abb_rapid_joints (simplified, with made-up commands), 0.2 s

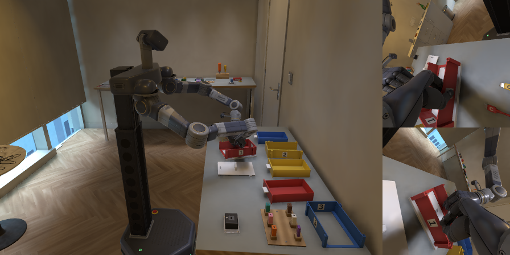R joints 23 70 -83 56 119 -70 -114, 552 -7 922, 27 35 -90, -60 79 12, 0, tips 13 41 121, 22 45 124, 4 47 124, -12 51 122, -28 67 109. L joints 38 77 -101 73 116 -58 -100, 518 103 882, 30 -8 -95, 46 89 7, 0, tips 27 -49 120, 20 -55 126, 5 -44 122, -11 -41 119, -27 -49 109. Torso joints 609. Base. Camera 461 -1376 1570, -13 92 -36, 99 13 -4
T_ROB_R: MoveAbsJ [23.2,70.2,-83.5,56.3,119.1,-69.6,-113.7], v10, fine, tool0;
T_ROB_R: g_MoveTo 0.0;
T_ROB_R: Set_thumb [13.1,41.2,120.5];
T_ROB_R: Set_index [21.7,44.8,123.8];
T_ROB_R: Set_middle [4.5,47.3,123.7];
T_ROB_R: Set_ring [-12.3,51.2,121.7];
T_ROB_R: Set_little [-27.9,67.0,109.5];
T_ROB_L: MoveAbsJ [38.1,76.9,-101.4,73.1,116.0,-58.3,-100.5], v10, fine, tool0;
T_ROB_L: g_MoveTo 0.0;
T_ROB_L: Set_thumb [27.4,-48.7,120.0];
T_ROB_L: Set_index [20.3,-55.3,126.0];
T_ROB_L: Set_middle [4.9,-44.0,121.7];
T_ROB_L: Set_ring [-11.3,-40.5,118.7];
T_ROB_L: Set_little [-27.2,-49.1,108.7];
Set_torso [608.8];
Set_base [0.0,0.0,0.0];

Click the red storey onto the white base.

T_ROB_R: MoveAbsJ [22.9,69.6,-83.4,55.6,118.8,-69.5,-114.4], v30, fine, tool0;
T_ROB_R: Set_thumb [20.1,74.2,100.6];
T_ROB_R: Set_index [18.7,26.8,112.8];
T_ROB_R: Set_middle [4.5,38.3,118.7];
T_ROB_R: Set_ring [-13.1,50.9,121.8];
T_ROB_R: Set_little [-27.6,53.4,109.3];
T_ROB_L: MoveAbsJ [37.9,76.7,-101.4,72.7,116.0,-58.3,-100.7], v10, fine, tool0;
T_ROB_L: Set_thumb [15.4,-83.6,94.0];
T_ROB_L: Set_index [17.2,-20.2,104.1];
T_ROB_L: Set_middle [4.9,-42.2,120.7];
T_ROB_L: Set_ring [-11.3,-40.4,118.7];
T_ROB_L: Set_little [-27.1,-49.1,108.7];
Set_base [0.0,-0.1,0.0];
